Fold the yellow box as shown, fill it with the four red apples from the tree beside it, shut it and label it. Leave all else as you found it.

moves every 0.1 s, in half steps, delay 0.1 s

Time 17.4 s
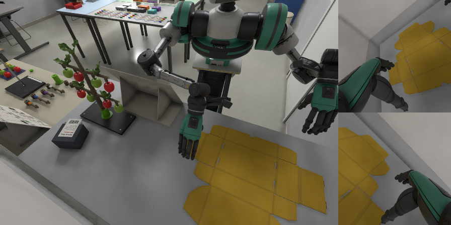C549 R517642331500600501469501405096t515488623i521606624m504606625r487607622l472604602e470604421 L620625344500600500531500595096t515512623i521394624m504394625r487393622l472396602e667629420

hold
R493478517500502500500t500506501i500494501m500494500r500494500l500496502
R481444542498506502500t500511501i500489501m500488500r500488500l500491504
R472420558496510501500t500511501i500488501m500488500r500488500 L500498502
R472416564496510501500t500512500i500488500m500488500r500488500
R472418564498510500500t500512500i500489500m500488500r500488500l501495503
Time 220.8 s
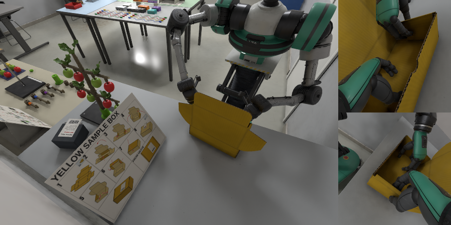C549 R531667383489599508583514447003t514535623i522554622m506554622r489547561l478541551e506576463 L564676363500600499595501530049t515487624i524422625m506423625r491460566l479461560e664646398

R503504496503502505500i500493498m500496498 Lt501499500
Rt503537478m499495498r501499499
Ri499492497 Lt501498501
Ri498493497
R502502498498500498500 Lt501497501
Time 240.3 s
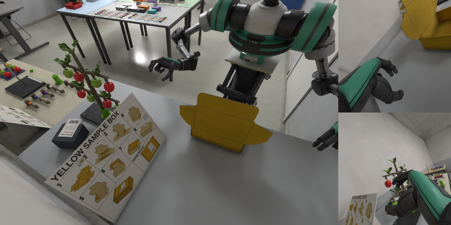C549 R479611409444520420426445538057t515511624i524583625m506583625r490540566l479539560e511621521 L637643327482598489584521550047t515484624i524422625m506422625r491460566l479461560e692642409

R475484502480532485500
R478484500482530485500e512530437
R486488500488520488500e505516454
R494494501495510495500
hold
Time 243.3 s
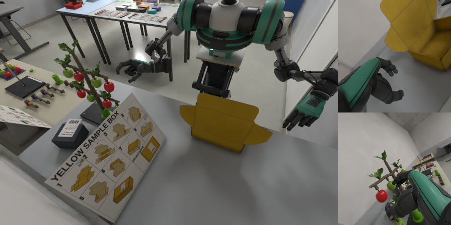C549 R441607401440517422423463551057t515511624i524583625m506583625r490540566l479539560e466630504 L620643351484598486574521564047t515484624i524422625m506422625r491460566l479461560e658642442

R450508445
R456508448
R466506458
R475506468e500492476
R485502481
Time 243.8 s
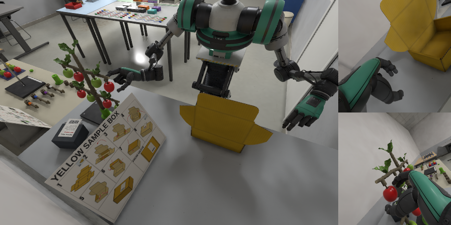C549 R430609389440517422423463552057t515511624i524583625m506583625r490540566l479539560e468630495 L619643351484598486574521564047t515484624i524422625m506422625r491460566l479461560e658642442

hold
hold
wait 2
Rt500504500i500497500m500497500
Rt500506500i500495500m500495500
Rt500506500i500495500m500495500
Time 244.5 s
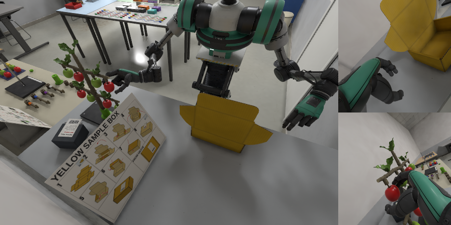C549 R429609387440517422423463551054t515512624i524581625m506582625r490540566l479539560e467629493 L619643351484598486574521564047t515484624i524422625m506422625r491460566l479461560e658642442

Rt500505500i500495500m500495500
Rt500504500i500501500m500495500
Rt500503500i500501500m500495500
Rt500503500m500495500
Rt500503500m500501500
Rt500503500m500501500
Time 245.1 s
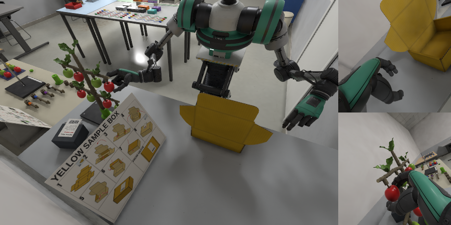C549 R429609387440517422423463552042t515520624i524580625m506575626r490540566l479539560e467629493 L619643351484598486574521564047t515484624i524422625m506422625r491460566l479461560e658642442

Rt499503500
Rt499503500
Rt500503500
Rt501507499i500495500m500495499r500500499l500500499
Rt502523493i499487498m500486496r500500497l500500498
Rt504538485i498479496m499479493l500500497
Rt505541482i498478495m499478492r500500497
R500502500t505541481i498477494m499477491r500500497l501500497
R500520500i498476494
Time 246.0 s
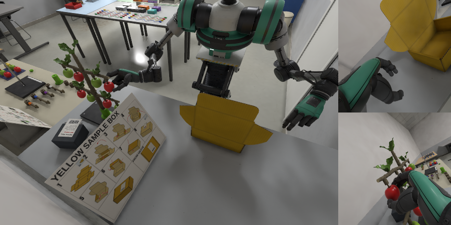C549 R429609387440517422423463551035t515525624i524578625m506574625r490540563l479539557e467629493 L619643351484598486574521564047t515484624i524422625m506422625r491460566l479461560e658642442

R503534505r500500497l501501498
R525522532r500500497l500500498
R549498562
R568486572500498500500t504541481r499500497l500500498e494504552
R578488559502498500500e496502538
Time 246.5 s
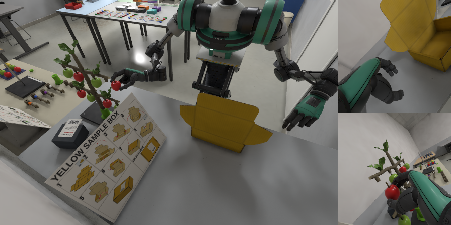C549 R436613396440517422422463551035t516526624i524577625m506574625r491540559l479539554e468632500 L619643351484598486574521564047t515484624i524422625m506422625r491460566l479461560e658642442

R586498534510492502500
R588506510520486503500r500501499l500501499
R590512496526480504500
R588514492530478505500
R585516487530478505500r500502499l500501499e506504489
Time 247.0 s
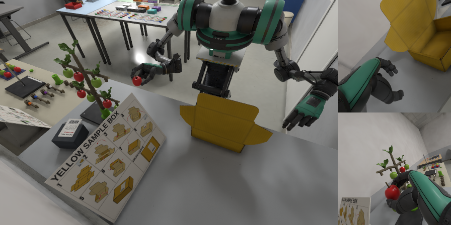C549 R460614401449528419418455535035t515526624i524577625m506574625r490541557l478541552e469633505 L619643351484598486574521564047t515484624i524422625m506422625r491460566l479461560e658642442

R585518485530476505500e507504483
R584520483530476505500e509508479
R584522481528476504500e514510474
R584522479528476504500
R582522479530476505500
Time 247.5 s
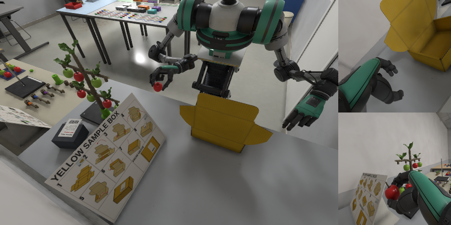C549 R483621396465549420416445504035t515526624i524577625m506574625r490542556l478542551e471636500 L619643351484598486574521564047t515484624i524422625m506422625r491460566l479461560e658642442

R583524477530478505500
R583524477530478505500
R583524475530476505500
R581524474530476505500e550524465
R581524472530476505500e569532471
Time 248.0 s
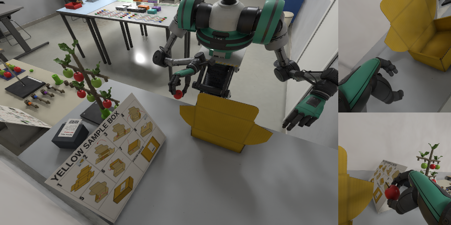C549 R506628390478568431422445471035t515526624i524577625m506574625r490542556l478542551e479639490 L619643351484598486574521564047t515484624i524422625m506422625r491460566l479461560e658642442

R583524473528478502500e577532474
R583524473528478502500e574522469
R582526470530476505500
R580526470530476505500
R580524468528478504500
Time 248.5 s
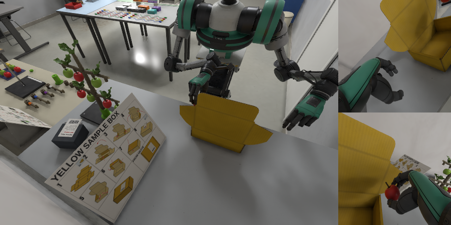C549 R528636383487585448433454441035t515526624i524577625m506574625r490542556l478542551e497645480 L619643351484598486574521564047t515484624i524422625m506422625r491460566l479461560e658642442

R582524468528478504500
R582526468530476505500e543480446
R580526466530476505500e530464438
R579524464528478504500e543466446
R577526464528480502500e570478465
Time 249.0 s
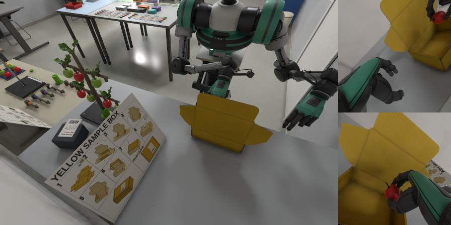C549 R550643374491595471450470419035t515526624i524577625m506574625r490542556l478542551e509640465 L619643351484598486574521564047t515484624i524422625m506422625r491460566l479461560e658642442

R574534465526480502500e581486476
R556556464514486502500
R534580465
R516584474e508500499
R506572485
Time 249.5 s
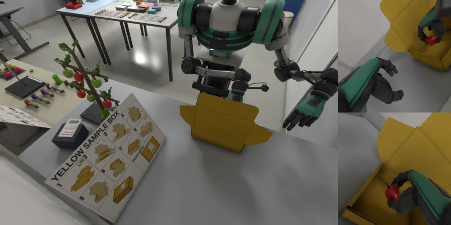C549 R566658365492599485461483410035t515526624i524577625m506574625r490542556l478542551e525636459 L620643351484598486574521564047t515484624i524422625m506422625r491460566l479461560e658642442

R503562492e497504504
R503554496e497504504
R500534500e498502502
hold
hold
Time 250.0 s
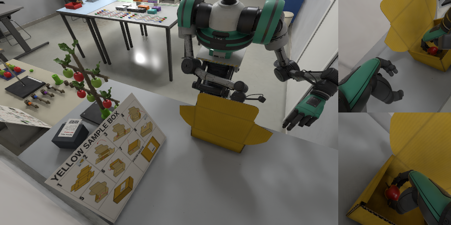C549 R567671363492598484461482410035t515526624i524577625m506574625r490542556l478542551e525636459 L619643351484598486574521564047t515484624i524422625m506422625r491460566l479461560e658642442

hold
Rt502522493i498488498m500488497
Rt501500500i500499500m500499500
Rt500499500i500501500m500501500
Rt500499500i500502500m500501500
Rt500499500i500502500m500502500
Rt500498500i500503500m500502500
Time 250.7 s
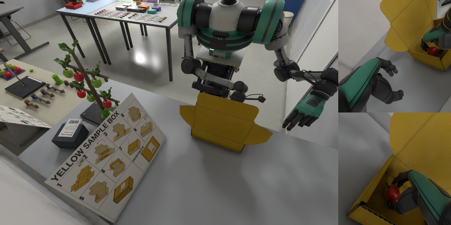C549 R567671364493598484461482410040t515523624i524579625m506576625r490542556l478542551e525636459 L619643351484598486574521564047t515484624i524422625m506422625r491460566l479461560e658642442

Rt500488500i500508500m500509500r500500503l500499503
Rt500487500i500508500m500509500r500499504
Rt500490500i500505500m500505500r500497504l501498506
Rt500496500i500499500m500499500r500499505
R498474500i500497500r500499505l500500503
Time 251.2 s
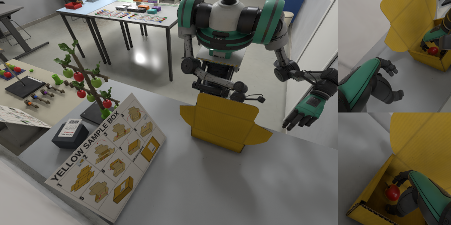C549 R567672364493598484460482410060t515511624i524588625m506585625r490541560l478540554e525636459 L619643351484598486574521564047t515484624i524422625m506422625r491460566l479461560e658642442

R495432503i500496500l500500502
R490402513t500501500l500500502e501496496
R484396526r500500502e498500500
R466414537496504499500e474508508
R437442543486510498500e436518520
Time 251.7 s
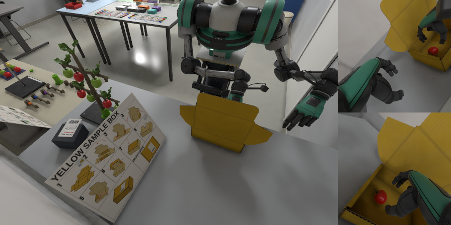C549 R565654366493598483461482410058t515510624i524584625m506583625r490540565l478540559e524636459 L619643351484598486574521564047t515484624i524422625m506422625r491460566l479461560e658642442

R412466545478516497500e413524537
R402480545473518494500e427538561
R400486545473518494500e439540577
R400490545472518496500e436532581
R398490544470520497500e430520582
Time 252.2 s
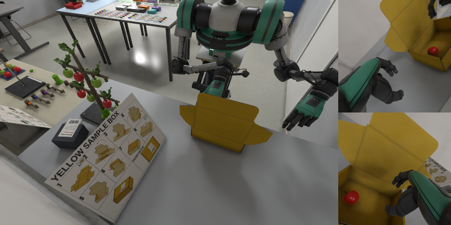C549 R540643379494593463447465423057t515511624i524584625m506583625r490540566l478540559e503645476 L619643351484598486574521564047t515484624i524422625m506422625r491460566l479461560e658642442

R396494542470520495500
R394496540470518495500
R396498540470518495500
R398498541470520495500
R399498539472520496500
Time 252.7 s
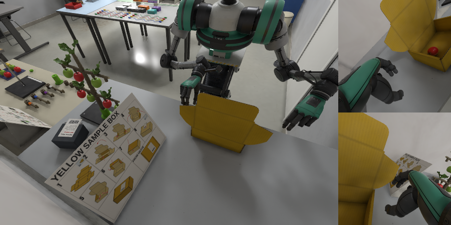C549 R515641388490581442435450443057t515511624i524584625m506583625r490540566l478540559e489646495 L619643351484598486574521564047t515484624i524422625m506422625r491460566l479461560e658642442

R397498538472518496500
R397500538470518495500
R397500536470518495500
R397502534470520495500
R395502534470520495500
